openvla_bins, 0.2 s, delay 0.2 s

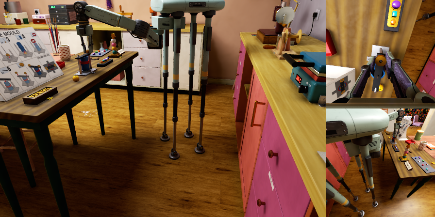R -473 -369 1438, 1 90 44, 100 3 -8, 26. Base. Camera 1285, -1 -90 -43

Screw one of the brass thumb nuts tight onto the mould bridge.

128 128 128 127 208 168 1 128 128 128
